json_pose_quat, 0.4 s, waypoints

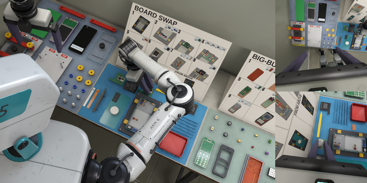R 497 -292 869, -10 -41 -91, -97 23 0, 24. L 428 106 1168, 0 0 -100, 0 -100 0, 128. Base. Camera -85 -278 2031, 43 2 -90, 20 -98 7
{"right": {"position": [0.497, -0.292, 0.869], "rotation": [0.171, 0.604, -0.767, 0.134], "gripper": 0.024}, "left": {"position": [0.428, 0.106, 1.168], "rotation": [0.000, 1.000, 0.000, 0.000], "gripper": 0.128}, "base": [0.000, 0.000, 0.000]}

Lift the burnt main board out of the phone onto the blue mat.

{"right": {"position": [0.497, -0.291, 0.884], "rotation": [0.173, 0.604, -0.766, 0.135]}, "left": {"position": [0.428, 0.105, 1.168]}}
